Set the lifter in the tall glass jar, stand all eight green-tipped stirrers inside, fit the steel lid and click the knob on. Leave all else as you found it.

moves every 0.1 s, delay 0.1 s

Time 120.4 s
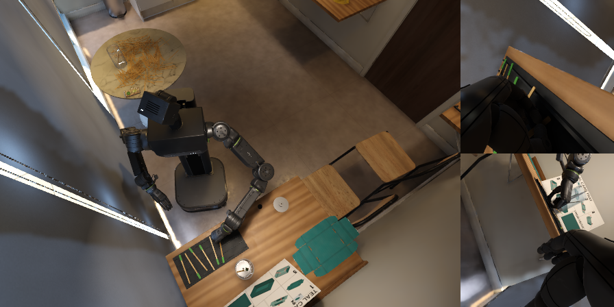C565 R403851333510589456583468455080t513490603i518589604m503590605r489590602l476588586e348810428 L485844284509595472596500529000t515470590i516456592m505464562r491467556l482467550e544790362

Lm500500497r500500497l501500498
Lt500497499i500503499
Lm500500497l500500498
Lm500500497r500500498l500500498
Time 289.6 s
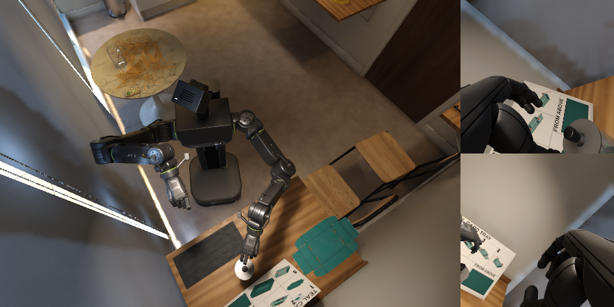C565 R464710301518590462538457418014t514520590i514559592m505537562r492534555l482533550e378709354 L518765263500595467533531589056t513495604i520427605m505426605r492467555l482468550e565763354

L500498502
hold
hold
hold
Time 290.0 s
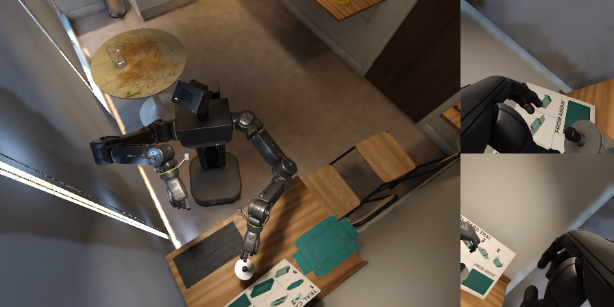C565 R464710300518590462538457418014t514520590i514559592m505537562r492534555l482533550e378709354 L518764264499594466533532589056t513495604i520427605m505426605r492467555l482468550e566763355

hold
hold
L499499499
hold
hold
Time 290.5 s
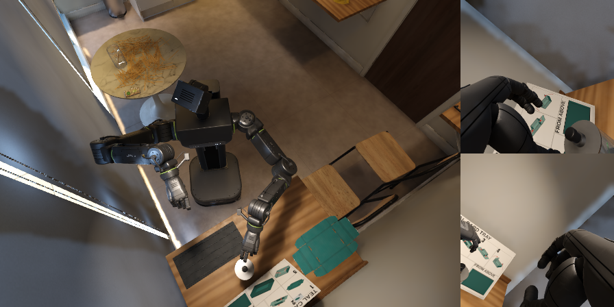C565 R464710301518590462538457418014t514520590i514559592m505537562r492534555l482533550e378709354 L518764264499594466533532589056t513495604i520427605m505426605r492467555l482468550e566763355

hold
L500499502499500500500
hold
hold
hold
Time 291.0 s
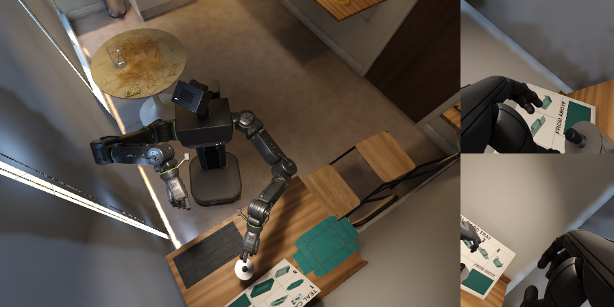C565 R464710301518590462538457418014t514520590i514559592m505537562r492534555l482533550e378709354 L518764264499594466533533589056t513495604i520427605m505426605r492467555l482468550e566763355

hold
hold
hold
hold
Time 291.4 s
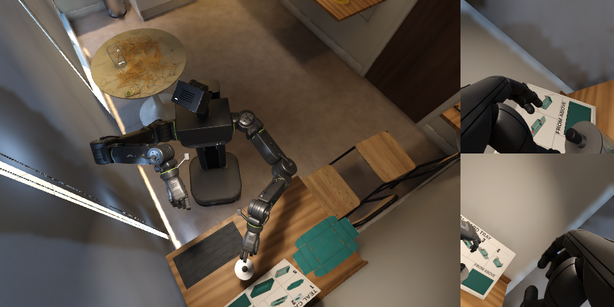C565 R464710301518590462538457418014t514520590i514559592m505537562r492534555l482533550e378709354 L518764264499594465533533588056t513495604i520427605m505426605r492467555l482468550e566763355

hold
hold
hold
hold
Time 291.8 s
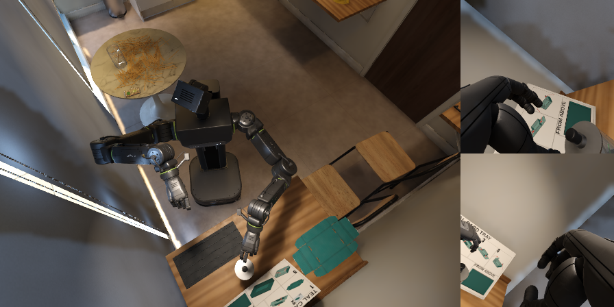C565 R464710301518590462538457418014t514520590i514559592m505537562r492534555l482533550e378709354 L518764264499594465533533588056t513495604i520427605m505426605r492467555l482468550e566763355

done
